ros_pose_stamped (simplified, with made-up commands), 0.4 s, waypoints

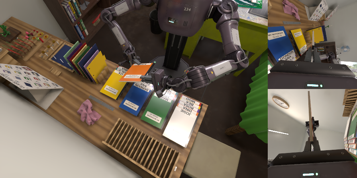R 438 -142 167, 51 68 53, 39 36 -85, 7. L 574 -59 265, -6 -91 -42, -39 -36 84, 6. Base. Camera 929 99 950, -37 -23 -90, -40 92 -8
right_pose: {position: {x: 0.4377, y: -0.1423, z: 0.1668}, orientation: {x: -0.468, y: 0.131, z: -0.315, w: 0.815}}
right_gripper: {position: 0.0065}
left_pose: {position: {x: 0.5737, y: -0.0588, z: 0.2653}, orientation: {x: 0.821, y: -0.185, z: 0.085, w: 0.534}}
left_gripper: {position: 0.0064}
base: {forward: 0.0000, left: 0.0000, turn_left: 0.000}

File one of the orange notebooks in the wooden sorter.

right_pose: {position: {x: 0.4378, y: -0.1421, z: 0.1670}, orientation: {x: -0.467, y: 0.132, z: -0.315, w: 0.815}}
right_gripper: {position: 0.0195}
left_pose: {position: {x: 0.5734, y: -0.0588, z: 0.2654}, orientation: {x: 0.821, y: -0.185, z: 0.085, w: 0.534}}
left_gripper: {position: 0.0004}
base: {forward: 0.0000, left: 0.0001, turn_left: 0.000}
